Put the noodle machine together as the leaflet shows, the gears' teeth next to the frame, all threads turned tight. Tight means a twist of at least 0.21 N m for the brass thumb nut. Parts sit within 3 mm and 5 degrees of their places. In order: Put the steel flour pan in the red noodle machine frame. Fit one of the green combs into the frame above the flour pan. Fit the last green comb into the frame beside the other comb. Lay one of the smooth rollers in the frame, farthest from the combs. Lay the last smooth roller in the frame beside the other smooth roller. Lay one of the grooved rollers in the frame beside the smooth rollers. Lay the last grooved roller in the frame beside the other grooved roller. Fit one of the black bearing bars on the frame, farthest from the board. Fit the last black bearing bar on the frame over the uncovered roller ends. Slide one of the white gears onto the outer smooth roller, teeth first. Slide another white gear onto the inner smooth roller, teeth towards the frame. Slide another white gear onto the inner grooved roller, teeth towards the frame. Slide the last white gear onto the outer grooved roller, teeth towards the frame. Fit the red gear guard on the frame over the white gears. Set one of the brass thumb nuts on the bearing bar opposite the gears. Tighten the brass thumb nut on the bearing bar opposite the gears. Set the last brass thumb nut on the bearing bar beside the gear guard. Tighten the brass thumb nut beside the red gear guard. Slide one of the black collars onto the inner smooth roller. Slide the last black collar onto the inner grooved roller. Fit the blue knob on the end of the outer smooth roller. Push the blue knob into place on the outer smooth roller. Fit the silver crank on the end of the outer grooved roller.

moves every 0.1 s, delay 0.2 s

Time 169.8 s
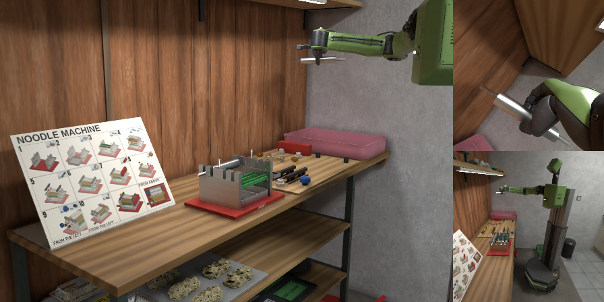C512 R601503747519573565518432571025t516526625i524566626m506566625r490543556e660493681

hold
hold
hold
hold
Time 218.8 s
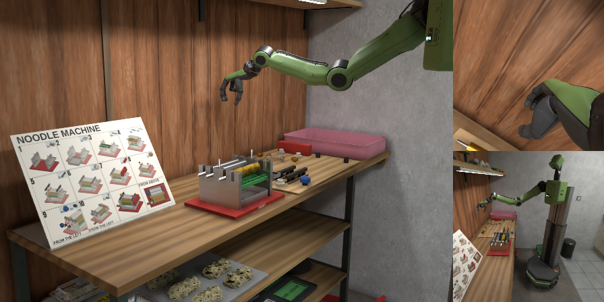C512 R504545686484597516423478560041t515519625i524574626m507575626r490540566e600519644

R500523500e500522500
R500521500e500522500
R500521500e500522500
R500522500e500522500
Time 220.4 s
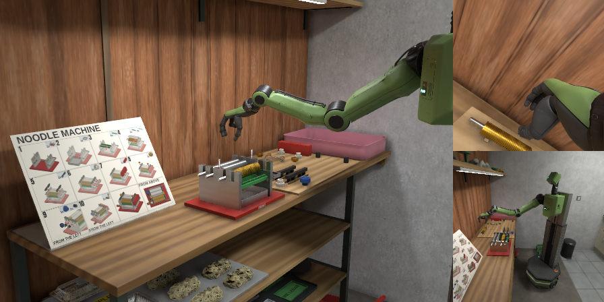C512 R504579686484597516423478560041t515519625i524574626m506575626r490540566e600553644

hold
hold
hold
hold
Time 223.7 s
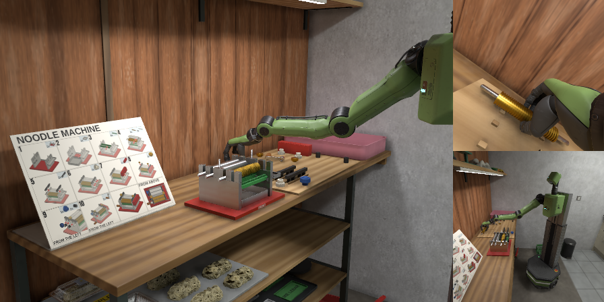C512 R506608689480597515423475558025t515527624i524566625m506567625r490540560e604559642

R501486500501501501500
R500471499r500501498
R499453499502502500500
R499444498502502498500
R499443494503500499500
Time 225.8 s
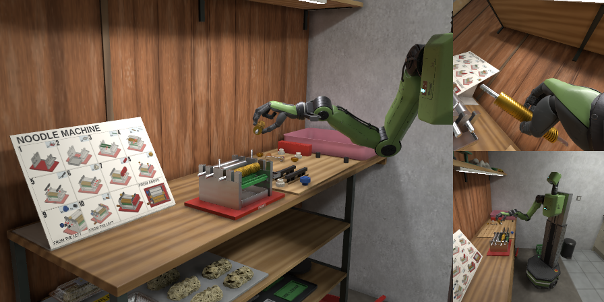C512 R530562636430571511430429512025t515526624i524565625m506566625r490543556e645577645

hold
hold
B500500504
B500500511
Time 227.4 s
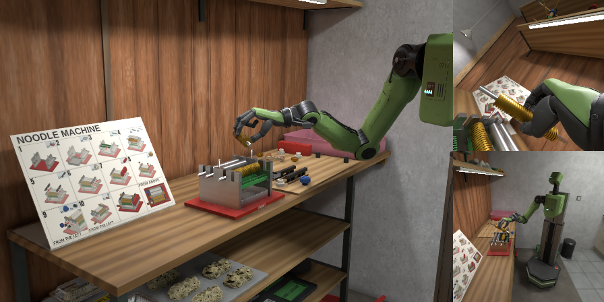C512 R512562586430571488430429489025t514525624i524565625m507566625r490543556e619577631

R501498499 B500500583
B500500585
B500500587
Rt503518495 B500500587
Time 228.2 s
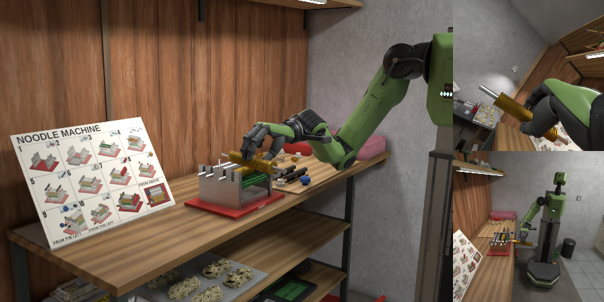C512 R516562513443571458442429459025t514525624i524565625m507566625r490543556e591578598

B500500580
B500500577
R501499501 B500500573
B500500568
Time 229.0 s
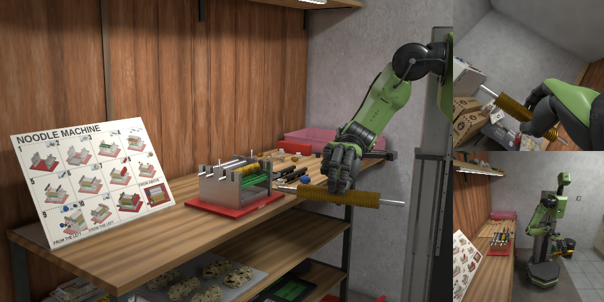C512 R555562446469571437468429437025t515525624i524565625m507566625r490543556e582578559

B500500538
B500500531
B500500524
B500500517
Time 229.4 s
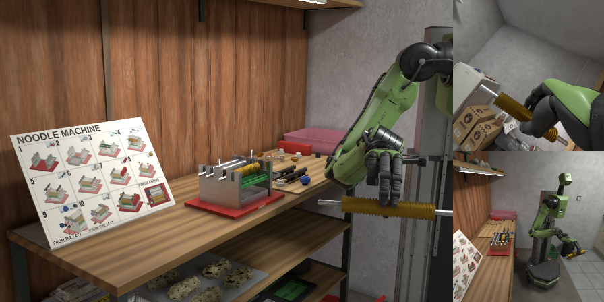C512 R571562431478571433477429433025t515525624i524565625m507566625r490543556e582577547

R500499502 B500500509
B502500502
B507500496
B516500491
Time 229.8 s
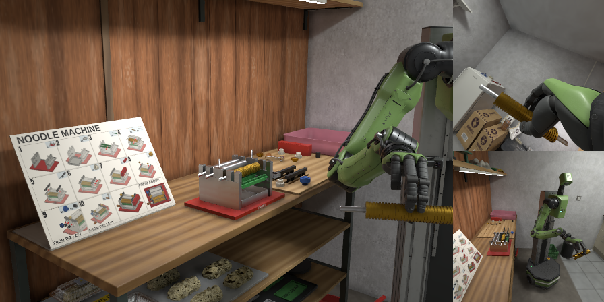C512 R578562426481571432480429432025t515525624i524565625m507566625r490543556e583577542

B526500486
B535499481
B542499476
R499500500 B549499473
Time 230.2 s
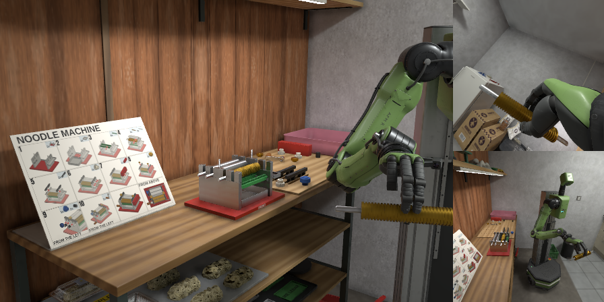C512 R575562423480571432479429433025t515525624i524565625m507566625r490543556e581577538

B556499471
B561498467
B566498464
R500499500 B569498464
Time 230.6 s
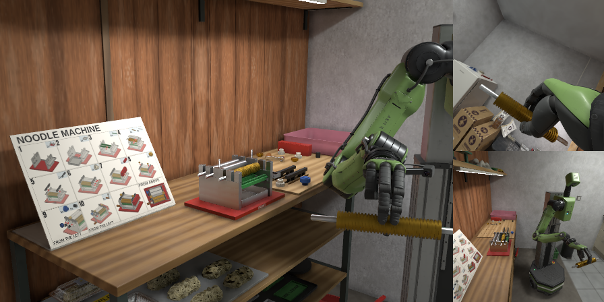C512 R561562411475571434474429434025t515525624i524565625m507566625r490543556e576577525

B571498463
B571497462
B572497461
B570497464
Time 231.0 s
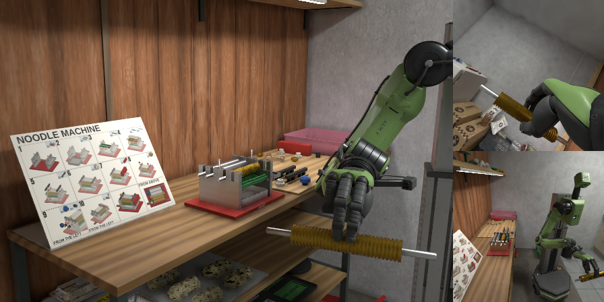C512 R540562395468571437467429437025t515525624i524565625m507566625r490543556e567577508

B567498466
B563498468
B558498470
B552498472
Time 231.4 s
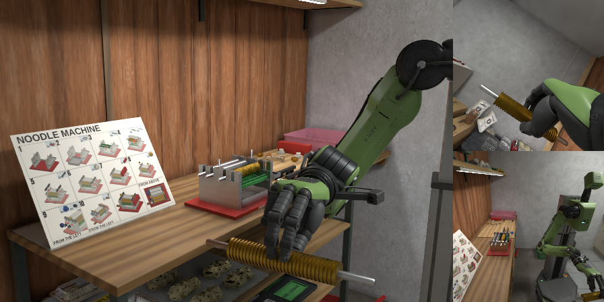C512 R519562383462571440461429441025t515525624i524565625m507566625r490543556e556577491

B545499477
B537499482
R502498500 B528499486
B519499490
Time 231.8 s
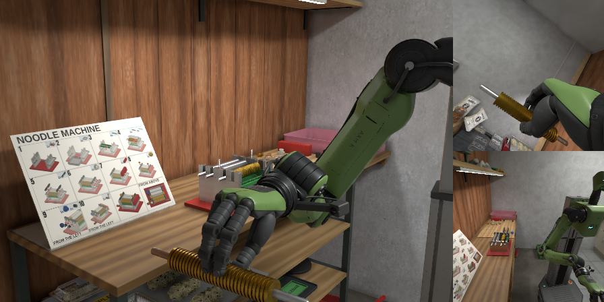C512 R497562373457571444455429445025t515525624i524565625m507566625r490543556e546577478

B510499495
B503499497
B501499493
B502499486
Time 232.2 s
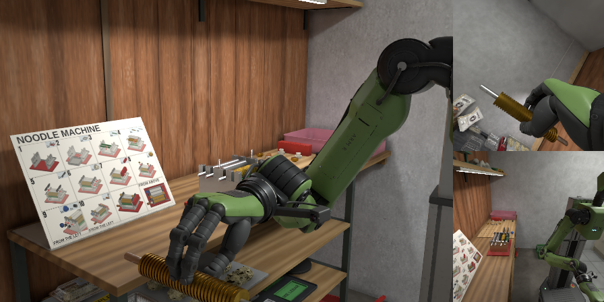C512 R490562369455571446454429446025t515525624i524565625m507566625r490543556e542577473

B503499478
R500500501t502519495i499494499 B504499471
B505499464
R501498502 B505499459
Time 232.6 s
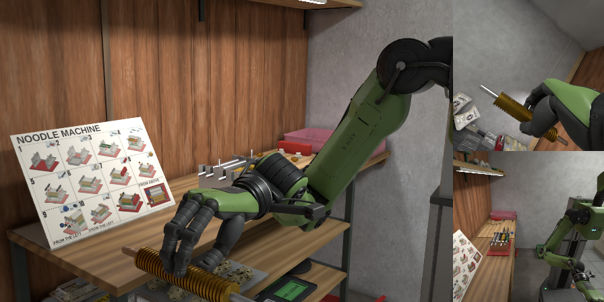C512 R487562374453571447452429448025t515525624i524565625m507566625r490543556e543577475

B506499454
B507499448
B508499442
R500499501 B509499437
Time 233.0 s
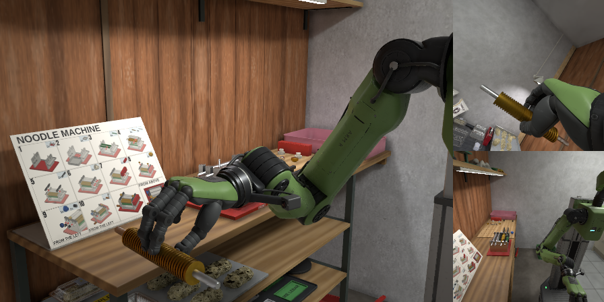C512 R479562387448571452447429453025t515526624i524566626m507566625r490543556e545577484

B509499432
B510499428
B510499425
B511499421
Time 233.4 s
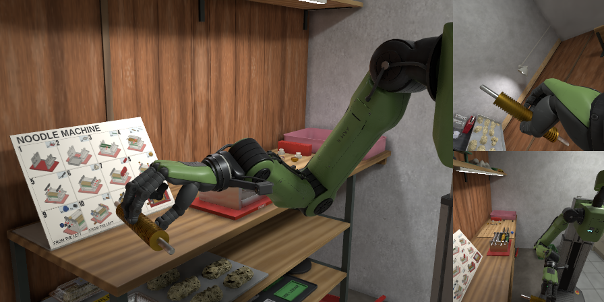C512 R466562416439571464439429465025t515526624i524566626m507566625r490543556e550577497

B510498419
B511498417
B511498416
B511498415
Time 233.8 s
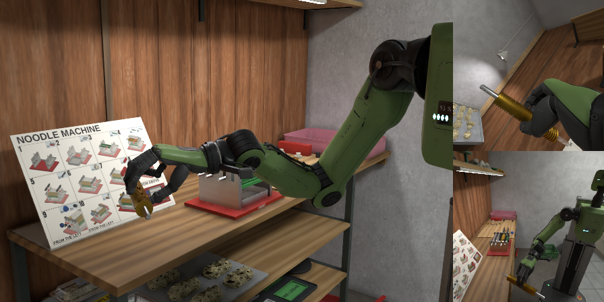C512 R460562452433571479432429480025t515526624i524566626m507566625r490543556e560577511

B511498415
B511498415
B511498416
B511498417
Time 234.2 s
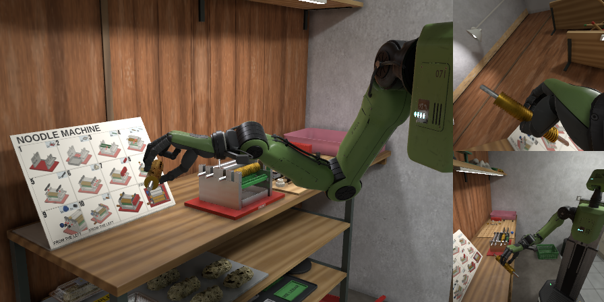C512 R462562491429571497429429498025t515526624i524566626m507566625r490543556e574577523

B511498419
B510498422
B509498425
B509498428
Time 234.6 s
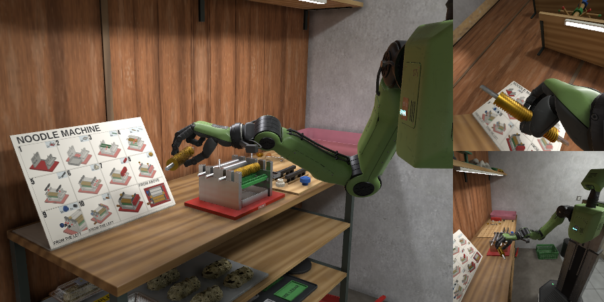C512 R474562527431571514431429515025t515526624i524566626m507566625r490543556e590577530

B509498432
B508498437
B507498443
B506498448
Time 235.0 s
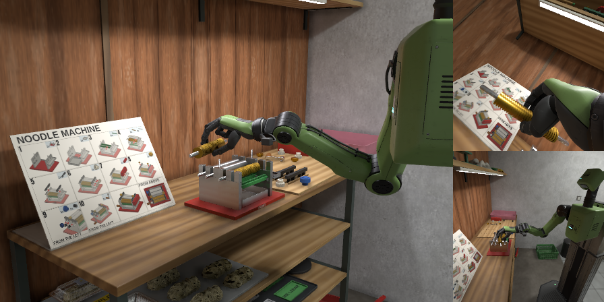C512 R491562555435571529436429530025t515526624i524566626m507566625r490543556e605577534

B505498454
R500499499 B504498460
Rt501518495i499492498 B503498466
B503498472
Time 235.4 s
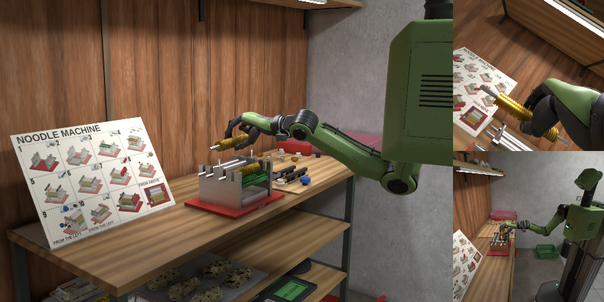C512 R505562571440571537441429538025t515526624i524566626m507566625r490543556e616577534

R499498499 B502498478
B501498486
R499499498
hold
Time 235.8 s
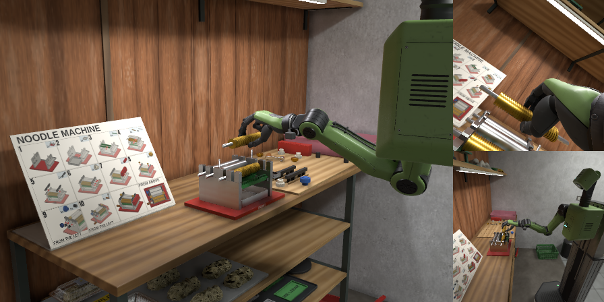C512 R516562581444571543445429544025t515526624i524566626m507566625r490543556e622577533

hold
hold
hold
hold
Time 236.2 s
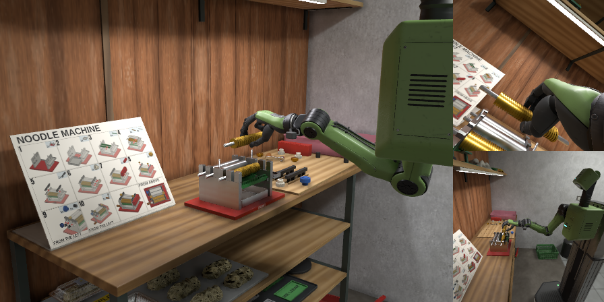C512 R517562582444571544445429544025t515526624i524566626m507566625r490543556e622577533

hold
B500500500
hold
hold
R491499488500499500500
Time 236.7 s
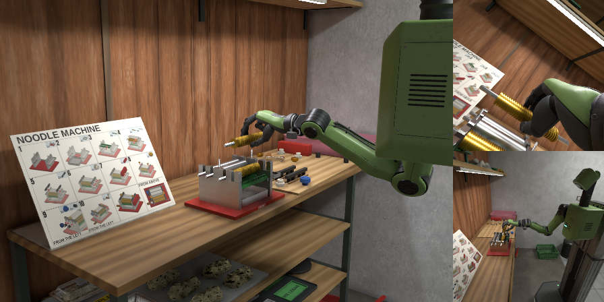C512 R518562582444571544445429545025t515526624i524566626m507566625r490543556e623577533

R483499477500498500500
R480498473500498500500
R483497477500498500500
R491498487
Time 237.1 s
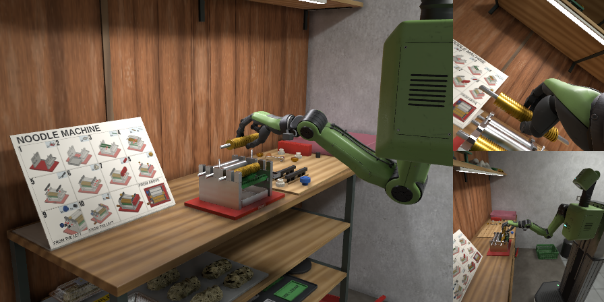C512 R513562576444571542444430544025t515526624i524566626m507566625r490543556e617581528

R498499495
hold
hold
hold
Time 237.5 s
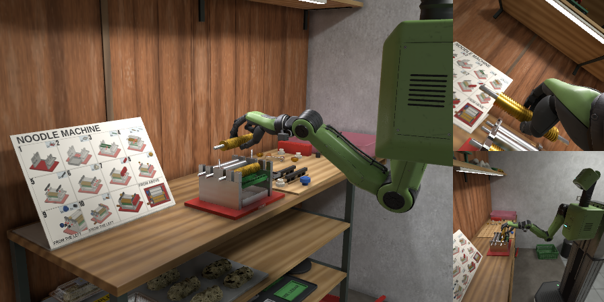C512 R509562572443571541443430543025t515526624i524566626m507566625r490543556e610584521

R500499499500500500500
B500500495
B500500483
B500500470
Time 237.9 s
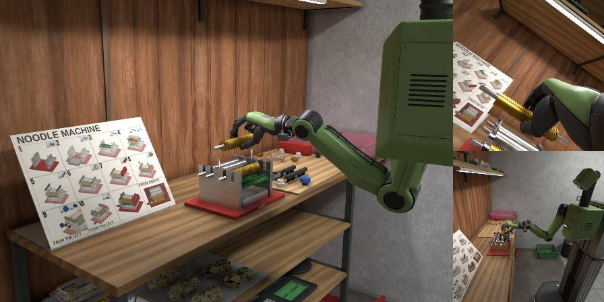C512 R509562571443571541443430543025t515526624i524566626m507566625r490543556e610584521

B500500468
B500500481
hold
hold
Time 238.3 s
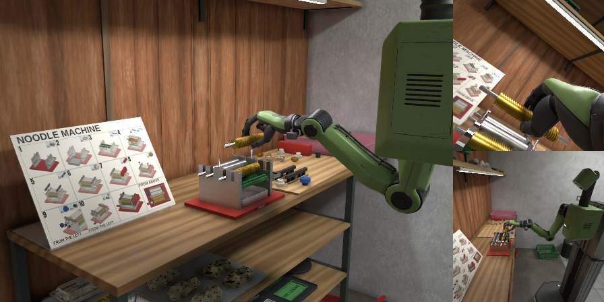C512 R519562578446571545447430547025t515526624i524566626m507566625r490543556e615584520

hold
hold
hold
hold
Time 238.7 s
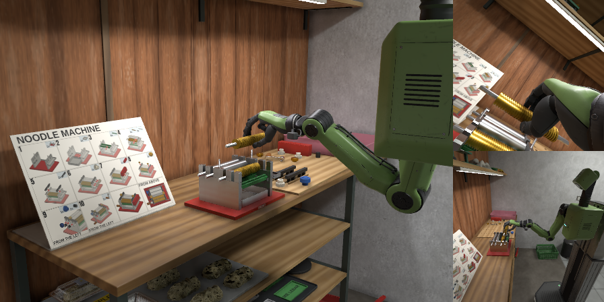C512 R519562578446571545447430547025t515526624i524566626m507566625r490543556e616584520

hold
hold
hold
R500515499499500499500
R500530499499499497500
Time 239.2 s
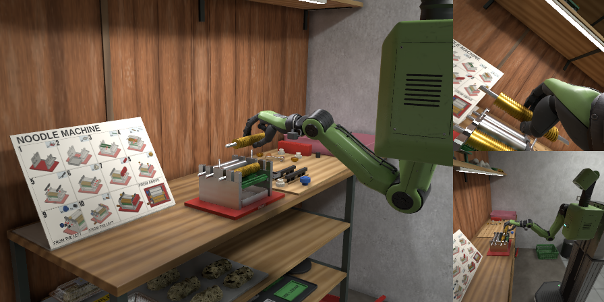C512 R519562578446571545447430547025t515526624i524566626m507566625r490543556e616584520

R500535499499499497500
R500527499499499499500
R500516499
hold
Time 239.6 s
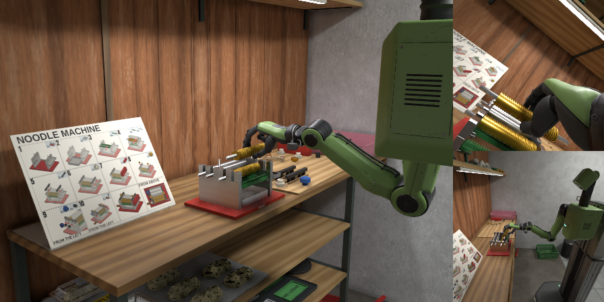C512 R519572578448573544444432547025t515526624i524566626m507566625r490543556e618585517

hold
hold
R501499499
hold
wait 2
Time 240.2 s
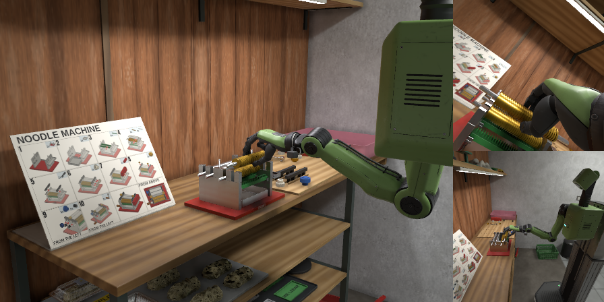C512 R519576578448574543444432548025t515526624i524566626m507566625r490543556e619586515

R500501499500500499500
R500503499500500498500
R500505500
R500507500499500499500
R500513499499500498500
R500517499499500498500
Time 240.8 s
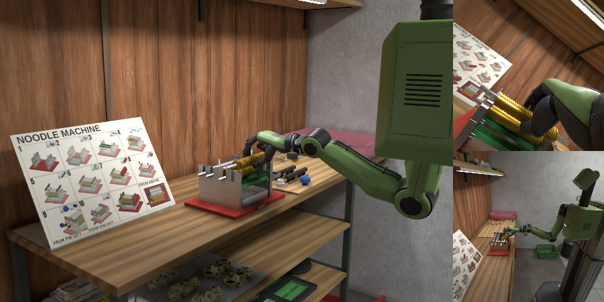C512 R519578578449575543443433548025t515526624i524566626m507566625r490543556e619586515

R500517499499500499500
R500514500499500499500
R500507500
hold
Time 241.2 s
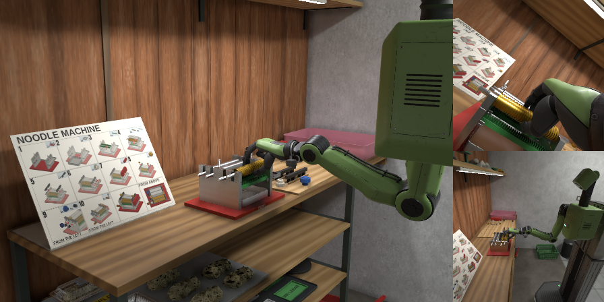C512 R519585578451577542441436549025t514526624i524566626m507566626r490543556e619586513

hold
hold
hold
R500500500t502513497i500495499m499495499
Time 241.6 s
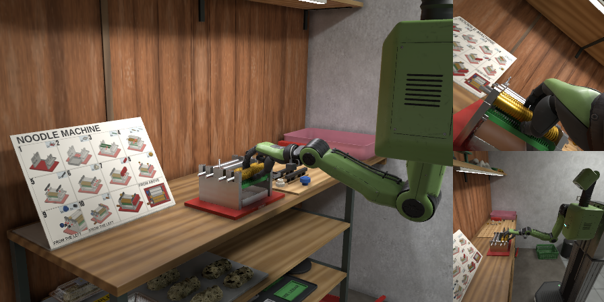C512 R519587578451577541441436549025t514526624i524566626m507566626r490543556e619586512

Rt500504500i500499500m500499500
Rt500499500i500501500m500501500
Rt500498500i500502500m500502500
Rt500498499i500504500m500504500
Rt500497500i500506500m500505500
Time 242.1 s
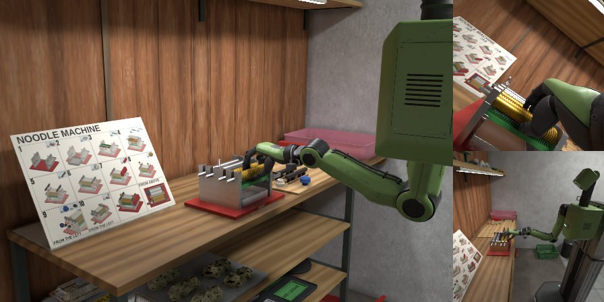C512 R519587578451577541441436549027t514524625i524566626m506566626r490543556e619586512

Rt501496500i500506500m500505500r500498504
Rt501498500r500499505
Rt501500500i500501500r500499505
Rr500499505
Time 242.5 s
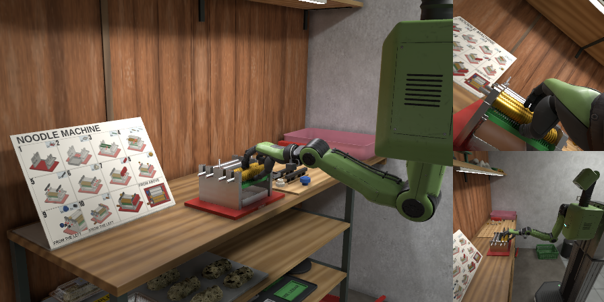C512 R519587578451577541441436549037t514520624i524572626m506572626r490543557e619586512

Rt500501500m500500499r500499504
R500500499r500499504
Rr500499502
hold
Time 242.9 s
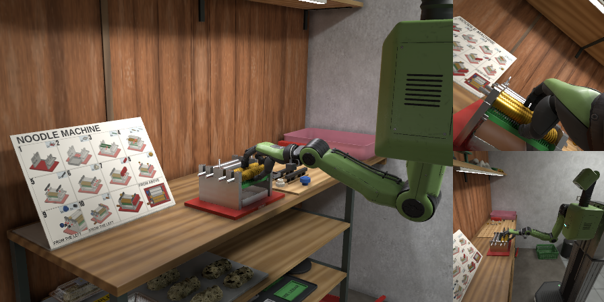C512 R519587578451577541441436549038t515520624i524573626m506573626r490541564e619586512

R500500500
hold
hold
hold
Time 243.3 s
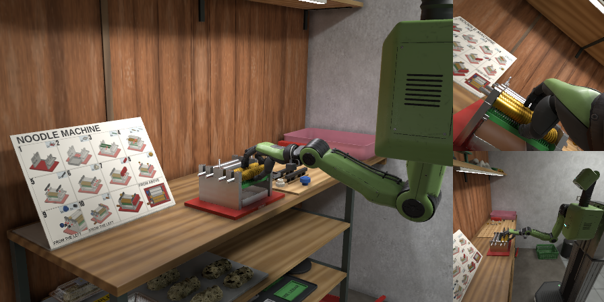C512 R519587578451577541441436549038t515520624i524573626m506573625r490540566e619586512

hold
R501498499
R507489494
R512478490
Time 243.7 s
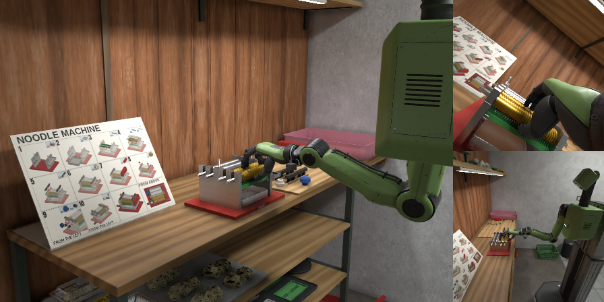C512 R519587578451577541441436549038t515520624i524573626m506573625r490540566e619586512

R511464491500501500500
R506454495501502502500t500504500i500494499m500496500
R504444501504500510500t500505500
R505441506507497518500t500505500i500496500m500496500
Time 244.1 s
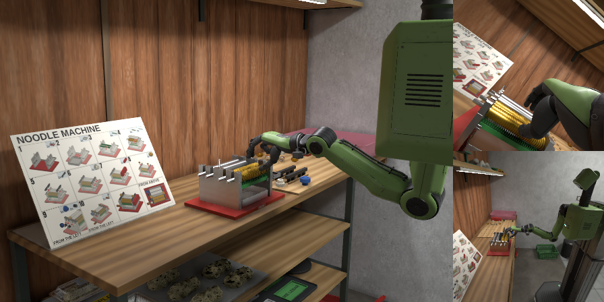C512 R523578575451577541441436549038t515520624i524573626m506573625r490540566e622586514

R512458508506490523500t500505499i500498500
R516485509501483522500t501516496i499492498m500493498r500500498
R525522515492480513500t500504499i499497499m500498499r499500500
R535551522486482504500t500495501i500502501m500500501r500500501
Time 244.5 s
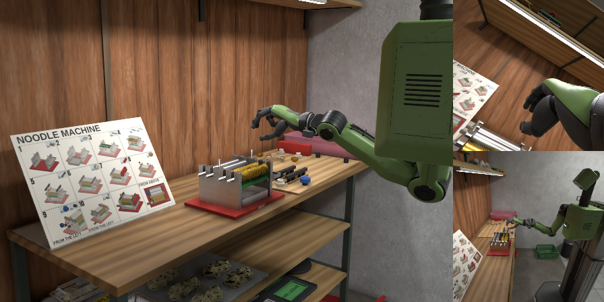C512 R526555577430558541456419540025t515528624i524567625m506568625r490540566e631579526

R544564527483487497500
R551563528483492493500m500501501
R557558528485496490500i500501500
R562553528486498489500
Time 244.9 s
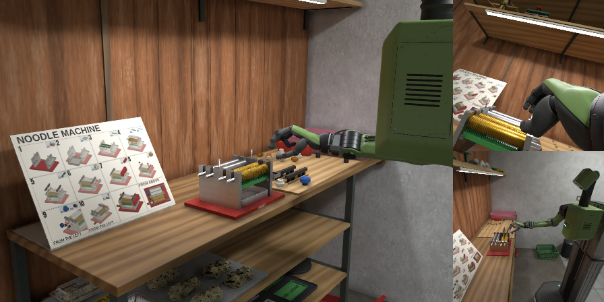C512 R541575585421560512450426545025t515527624i524566626m506567625r490540566e656560538

R566547528486501488500
R570541528486502488500
R573534527488503487500
R575528526489504487500
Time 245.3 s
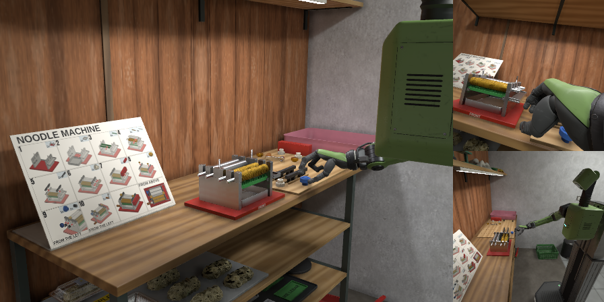C512 R569598597432573497439446558026t515526624i523567625m506567625r490540566e665546543

R578521526489506486500
R579514525490507486500
R581506525491507486500
R581499524492508486500
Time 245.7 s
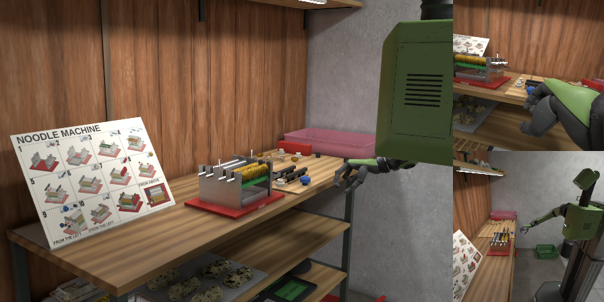C512 R602609608446583488436468570026t515526624i523567625m506567625r490540566e669535547

R581490524493508485500
R580482523494509485500
R577474523495510485500
R572468521496510485500
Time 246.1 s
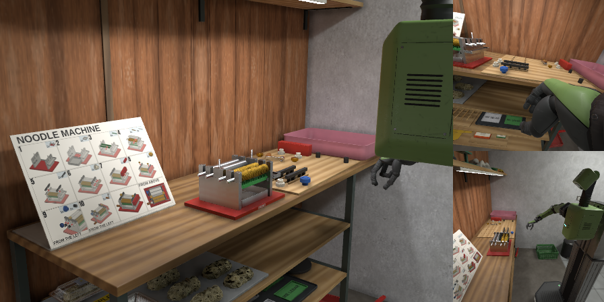C512 R637607618462591483440490579026t515526624i523567625m506567625r490540566e669525551

R563463519497509486500
R554461516498508487500
R543463513499507489500
R534466511500506490500
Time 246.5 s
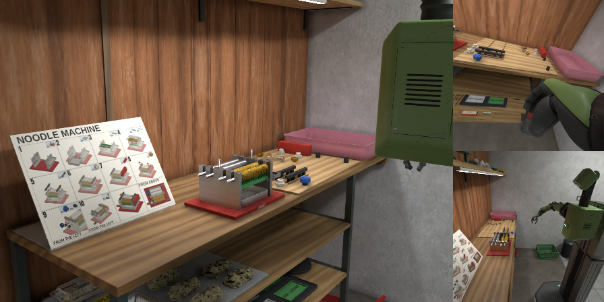C512 R667593626478596482451505587026t515526624i523567625m506567625r490540566e666517555

R525472509500504492500
R517477506500503494500
R509487503500502497500
hold
